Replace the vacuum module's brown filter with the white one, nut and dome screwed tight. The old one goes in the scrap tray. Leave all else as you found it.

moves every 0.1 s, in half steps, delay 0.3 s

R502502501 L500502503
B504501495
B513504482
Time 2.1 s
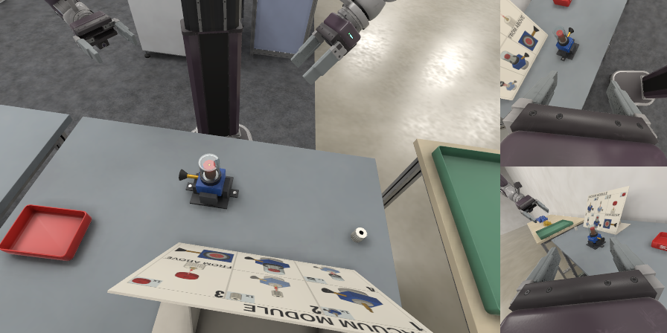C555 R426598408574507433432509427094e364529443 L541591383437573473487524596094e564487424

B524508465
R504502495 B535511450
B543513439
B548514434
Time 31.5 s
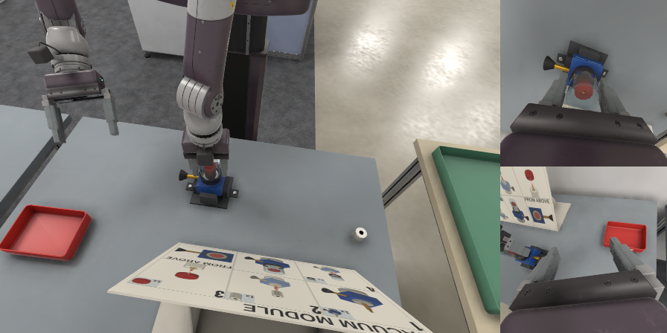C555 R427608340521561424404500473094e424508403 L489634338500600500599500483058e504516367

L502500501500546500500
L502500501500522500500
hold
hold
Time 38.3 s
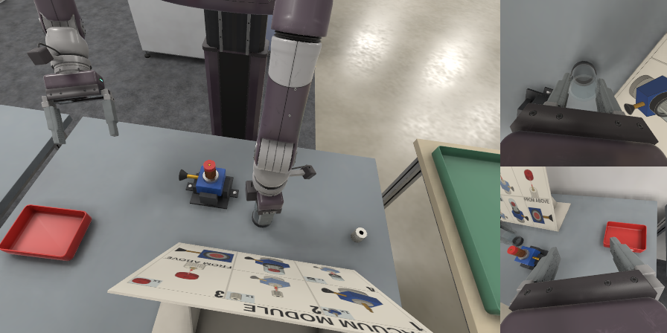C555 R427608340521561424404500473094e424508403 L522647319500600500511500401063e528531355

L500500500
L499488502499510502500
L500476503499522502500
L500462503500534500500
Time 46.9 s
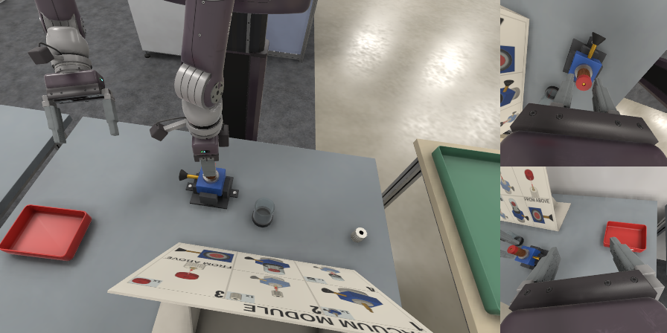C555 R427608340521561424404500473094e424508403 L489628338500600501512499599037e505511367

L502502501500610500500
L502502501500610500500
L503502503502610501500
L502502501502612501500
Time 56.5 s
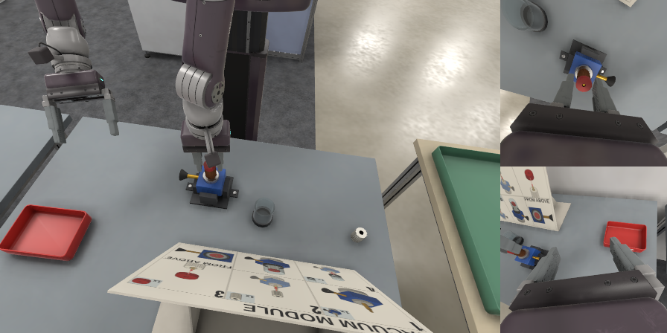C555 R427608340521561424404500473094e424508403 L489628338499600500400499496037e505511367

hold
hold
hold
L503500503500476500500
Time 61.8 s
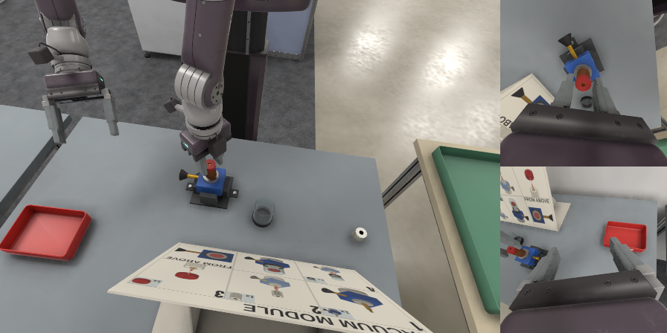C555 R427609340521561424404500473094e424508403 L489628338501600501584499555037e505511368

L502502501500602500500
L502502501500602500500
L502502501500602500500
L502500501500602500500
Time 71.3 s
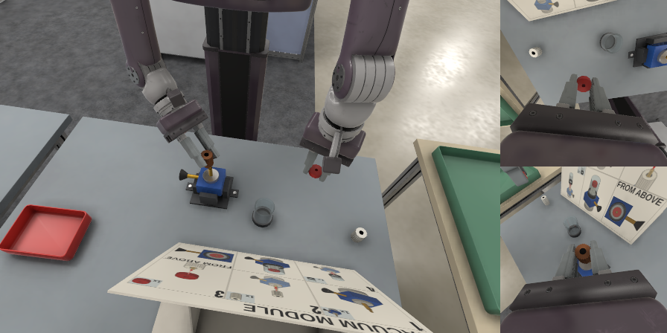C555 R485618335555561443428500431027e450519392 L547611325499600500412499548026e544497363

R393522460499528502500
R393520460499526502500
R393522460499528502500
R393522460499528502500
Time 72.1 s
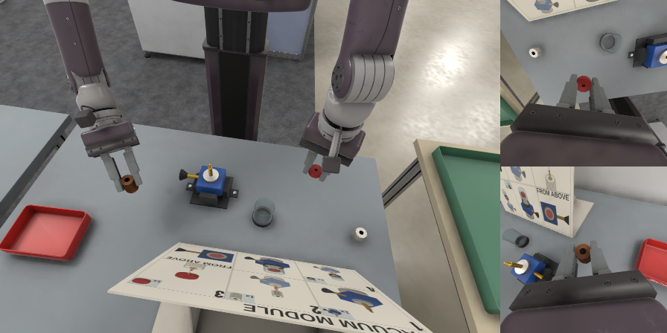C555 R441626316530561427408500462027e431529387 L546611325499600500412499548026e544497363

R393520463499528502500
R399524465499528502500
R408526467499526502500
R428530474499520502500
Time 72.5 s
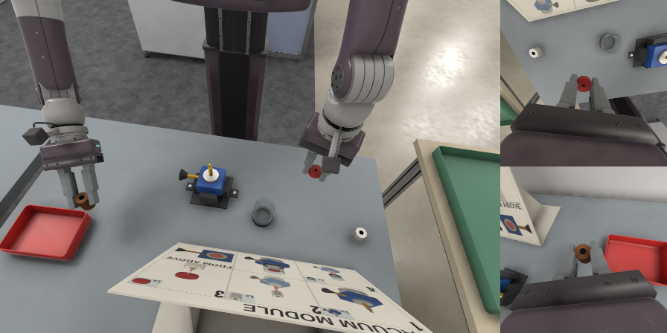C555 R421629309518561423402500478027e422536386 L546611325499600500412499548026e544497363

R447534482499514502500
R469534490
R484528497
R496518502
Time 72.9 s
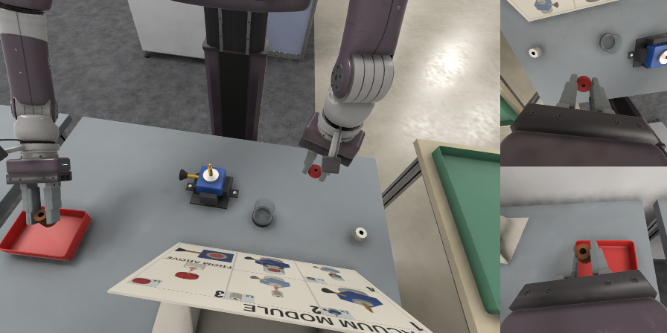C555 R404635302506561421400500493027e417546384 L546611325499600500412499548026e544497363

hold
R502502501
hold
hold
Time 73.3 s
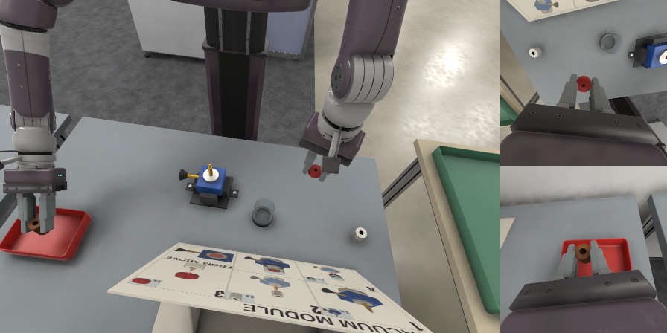C555 R401640301504561421400500495027e417551385 L546611325499600500412499548026e544497363

hold
hold
R502500501
hold
hold
R502500501
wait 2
R502520501
R500540503
R500548503
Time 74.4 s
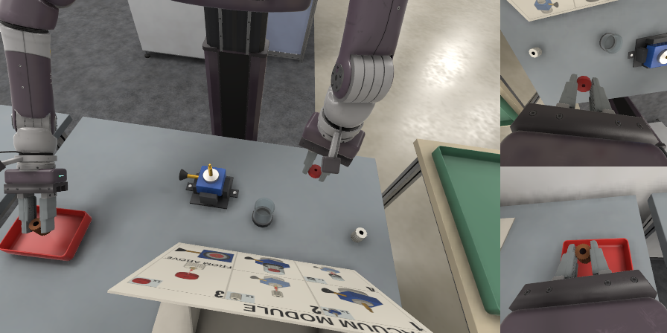C555 R401640301504561421400500495027e417551385 L546611325499600500412499548026e544497363

R499546502
R500536503
R500524503
R500512503
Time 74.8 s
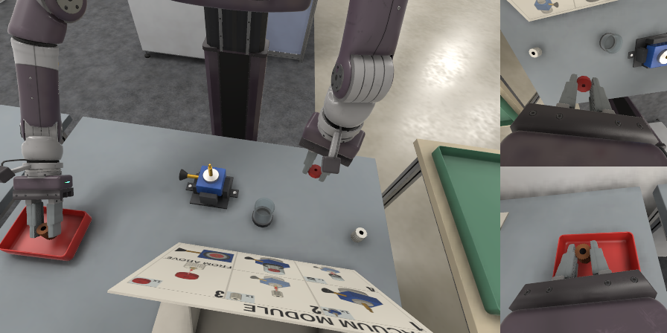C555 R401649300504561421400500495027e417560385 L546611325499600500412499548026e544497363

hold
hold
R502502501500500500515
hold
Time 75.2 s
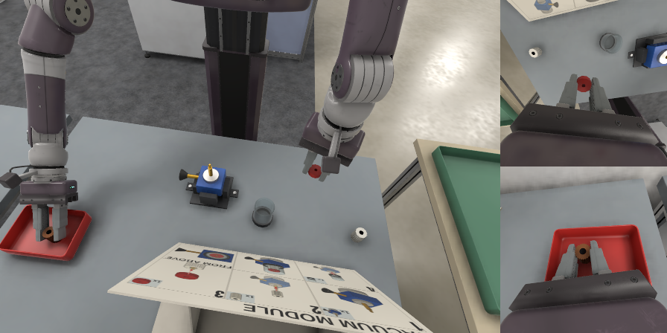C555 R401652301504561421400500495027e418564386 L546611325499600500412499548026e544497363

hold
hold
R499492502
R499482502
R500468503
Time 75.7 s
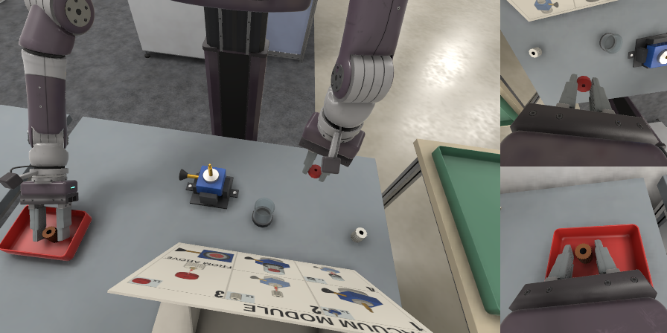C555 R401652301504561421400500495042e418564386 L546611325499600500412499548026e544497363

R502456501
R502438501
R502416501
R502402501
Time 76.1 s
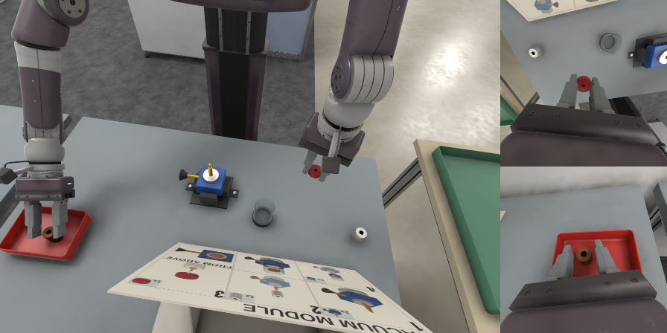C555 R401646301503561421400500495042e417557385 L546611325499600500412499548026e544497363

R503404500
R503414500
R500428500
R500446500
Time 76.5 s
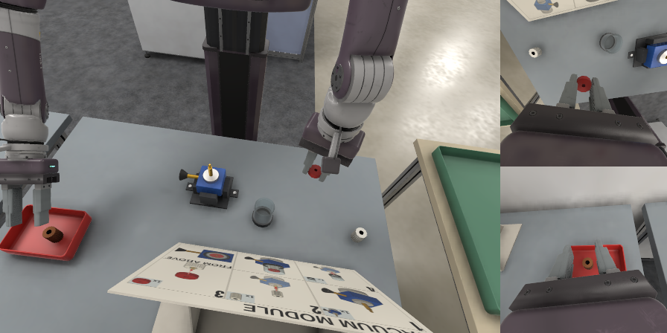C555 R401626301503560420400499496042e417537385 L546611325499600500412499548026e544497363

R502462501
R502476501
R502490501
hold
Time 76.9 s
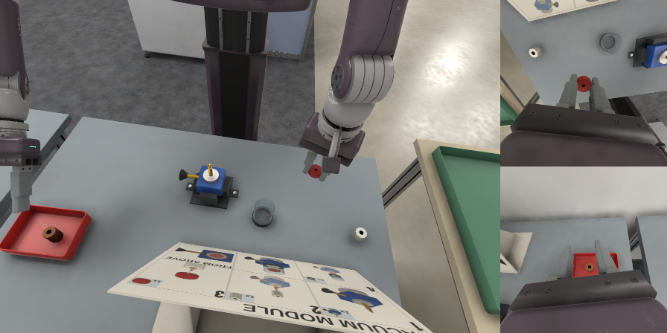C555 R401614301503561421400500496042e418525386 L546611325499600500412499548026e544497363

hold
B500501501
B500507500
B500518500
B500531499
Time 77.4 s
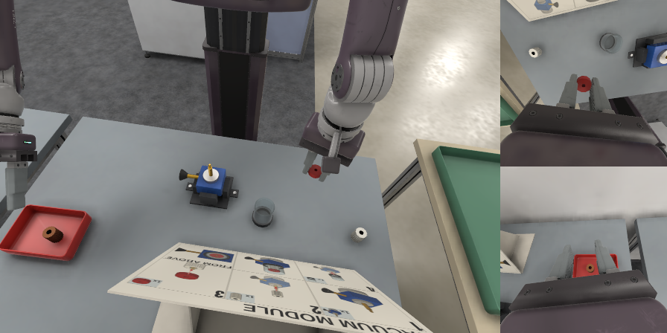C555 R401613301504561421400500495042e418524386 L546611325499600500412499548026e544497363

B499542499
B499551499
B500559499
B500564498
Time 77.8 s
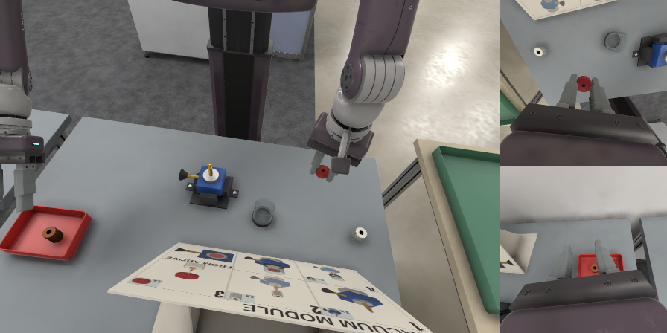C555 R412613299504561421400500495042e430524384 L557611323500600500412500548026e556497362

B500565498
B499563499
B499559499
B500553499
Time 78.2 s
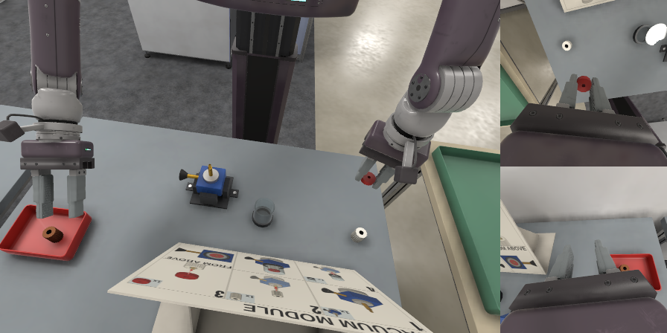C555 R435613297503561421400500496042e455524381 L580611320499600500413499549026e582497358

B500544499
B500532499
B500519500
hold
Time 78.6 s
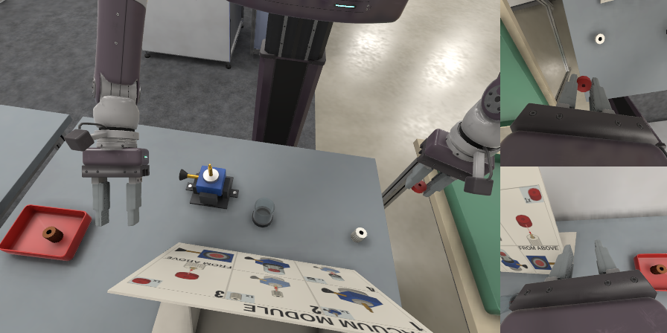C555 R459612294503561421400499496042e478524379 L605612317499600500413499549026e604497355

hold
hold
hold
hold
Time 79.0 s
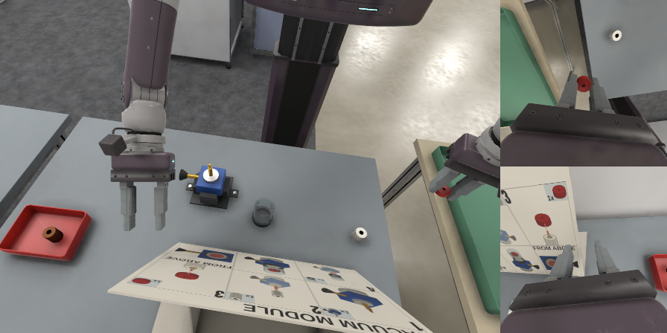C555 R465613293503561421400499496042e482524378 L611612316499600500413499549026e608497355

hold
hold
hold
hold
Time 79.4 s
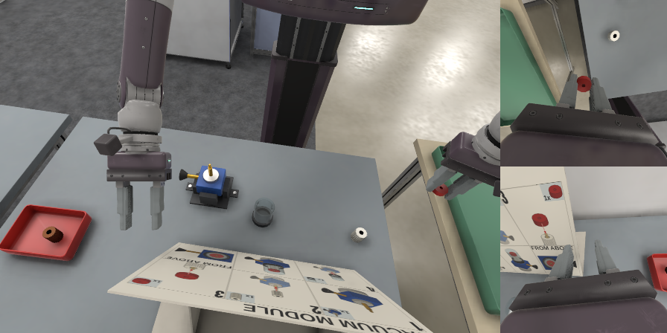C555 R465613293503561421400500496042e482524378 L611612316499600500413499549026e609497355

R522506505500494500500
R550510508500490500503
R578516513500484500500
R595520514498478499500
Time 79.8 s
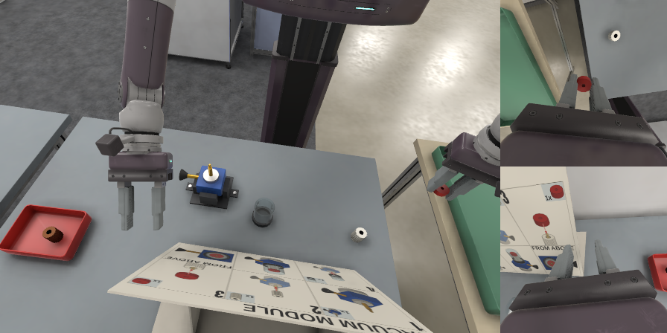C555 R465613293503561421400500496042e483524378 L610611316499600500413499549026e609497355

R606522516498476499500
R611524517498474499504
R611524517498474499500
R611524517498474499500
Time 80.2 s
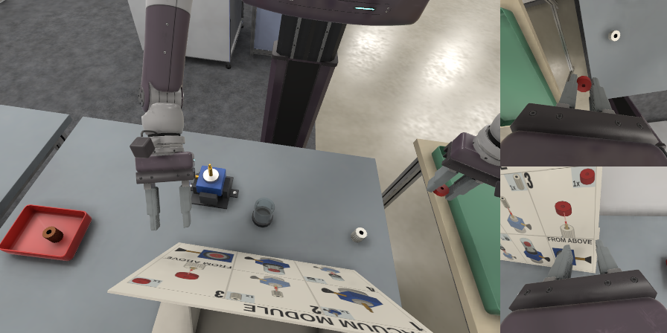C555 R485617296515560422402500481045e489525378 L611611316499600500413499549026e609497355

R612524518498474499500
R612524518498474499504
R611524520498474499500
R611522520498474499500
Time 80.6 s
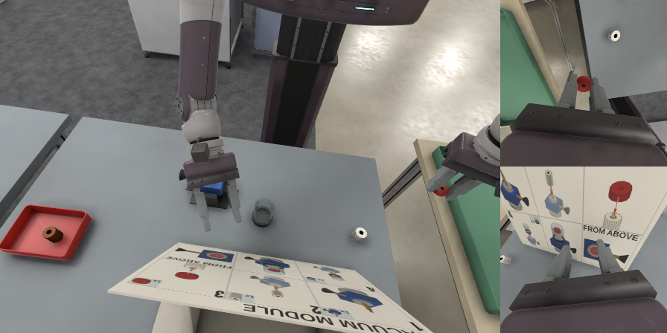C555 R506621299528560425406500465049e498528377 L610611316499600500413499549026e609497355

R611522520500474497500
R610524519500474497505
R610524519498474499500
R608522520498474499500
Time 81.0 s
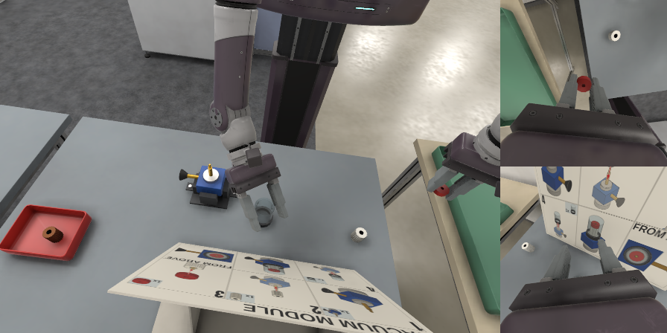C555 R529626303541559431414500449053e508532375 L611611316499600500413499549026e609497355

R610522522498474499500
R608524520498474499504
R601526519498474499500
R590530518498474499500
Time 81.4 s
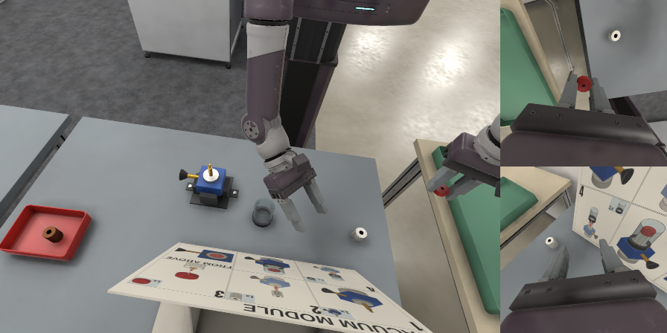C555 R552631307554559440425500433058e519537375 L611612316499600500413499549026e609497355

R568536515500482497500
R545540512500490497500
R525536508
R512530505
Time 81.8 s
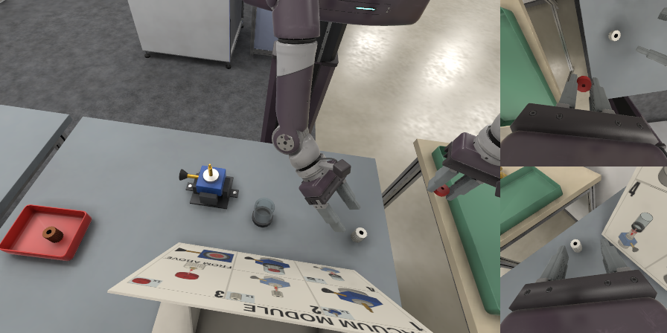C555 R573637310564558450439500421062e528546374 L611612316499600500413499549026e609497355

R502518504
hold
R497502500
hold
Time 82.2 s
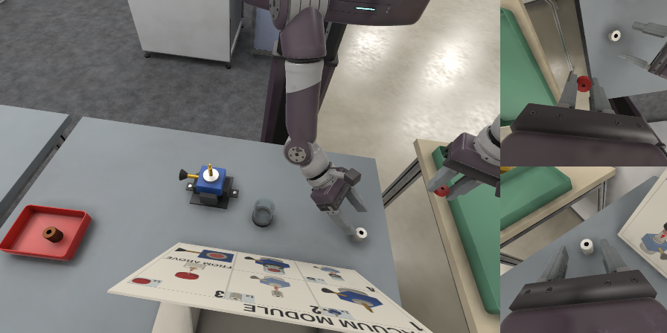C555 R579644312566558452441501419062e529553375 L611612316499600500413499549026e609497355

hold
hold
hold
hold
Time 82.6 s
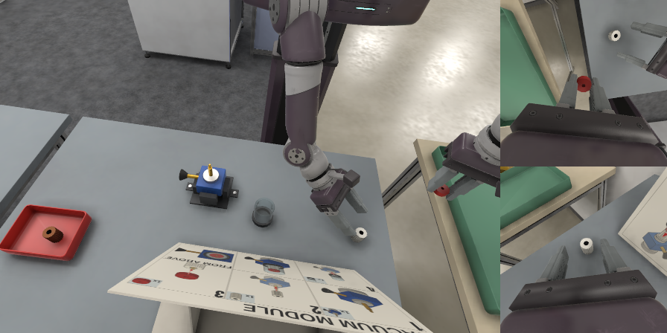C555 R578644311566557452441500419062e529553375 L611612316499600500413499549026e609497355

R496502502
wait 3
R506514492500500500496
R513530482500500500490
R520536480
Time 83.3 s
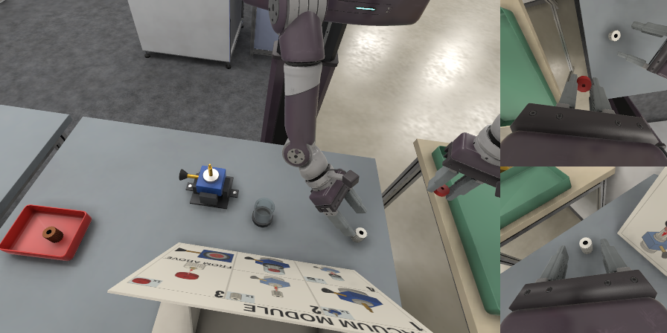C555 R578644311566557452441500419062e529553375 L611612316499600500413499549026e609497355

R524534481
R520526485
R513518490
R505508497
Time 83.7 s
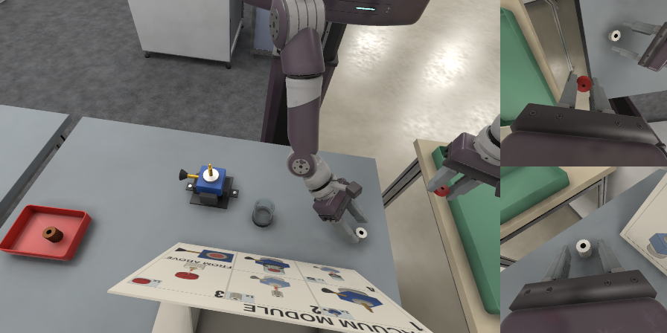C555 R583652307566558452441501419052e531563374 L611612316499600500413499549026e609497355

R502502501499500502497
hold
hold
hold
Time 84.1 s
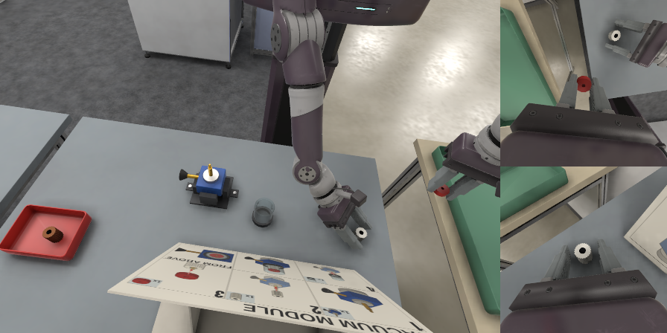C555 R584653306566558452441500419049e532566375 L611612316499600500413499549026e609497355

hold
hold
R499502502498500499472
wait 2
R499500502
R499490502
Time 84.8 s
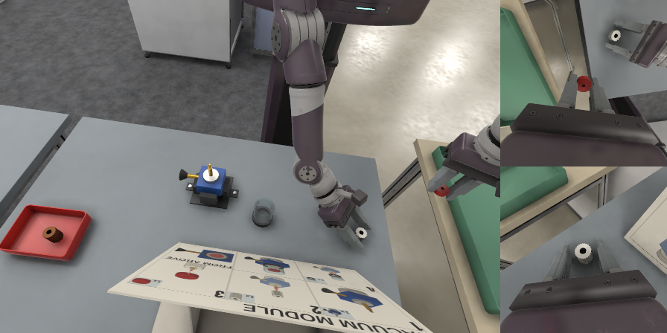C555 R584653306566558452441500419031e532567375 L611612316499600500413499549026e609497355

R499472502500500500493
R500450500500500500504
R500430500
R500416503
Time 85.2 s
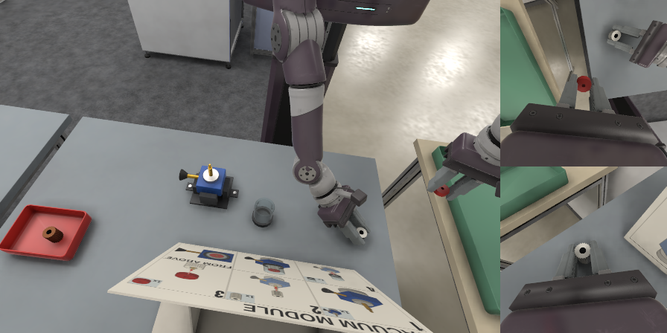C555 R584652306566557451441500419027e532563374 L611612316499600500413499549026e609497355

R500408503
R500408503
R500416503
R499428502
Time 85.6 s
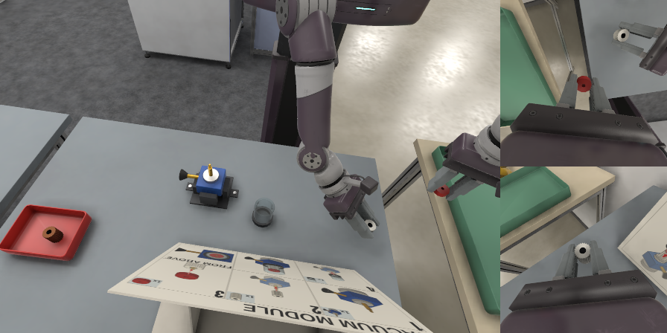C555 R584636305566557451440499420027e533545373 L611612316499600500413499549026e609497354

R499440502
R499452502
R500466503
R500480503
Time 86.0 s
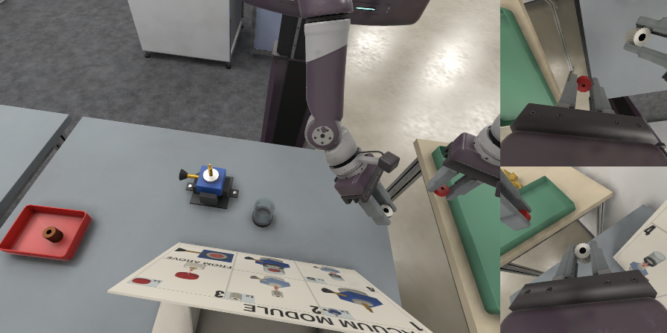C555 R584617305566557451441499420027e532530373 L611612316499600500413499549026e609497354

R499492502
R499498502
hold
hold
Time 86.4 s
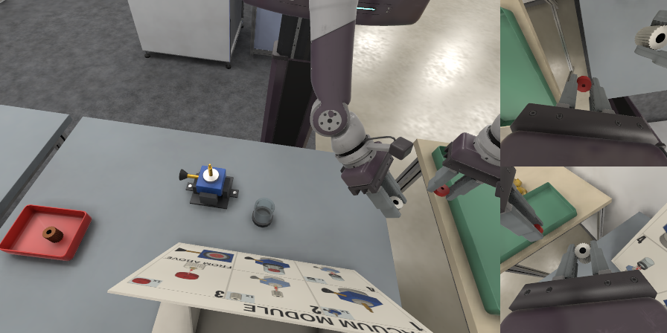C555 R584612306566558452441500419027e532525374 L611612316499600500413499549026e609497355

B500496498
B499485491
B498471483
B496457475
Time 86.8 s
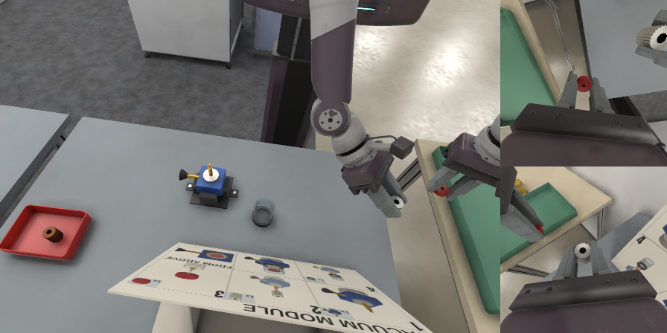C555 R584612305566558451441500419027e531525374 L610612316499600500413499549026e608497354

B495447469
B495442466
B495444467
B495451471
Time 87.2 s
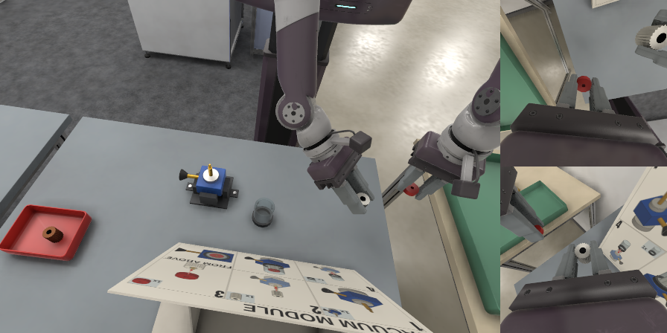C555 R558612308562558447435500424027e510525380 L585612317499600500416499555026e585497356

B496463478
B498478486
hold
hold
